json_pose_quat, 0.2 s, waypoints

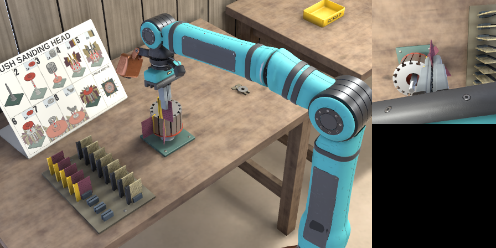R 559 152 1007, -18 9 -98, -24 96 13, 1. Camera -521 830 2025, 62 -43 -65, -59 -81 -3
{"arm": {"position": [0.559, 0.152, 1.007], "rotation": [0.086, 0.125, -0.987, -0.057], "gripper": 0.001}}

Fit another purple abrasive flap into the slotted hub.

{"arm": {"position": [0.565, 0.102, 0.999], "rotation": [0.090, 0.047, -0.993, -0.066], "gripper": 0.000}}
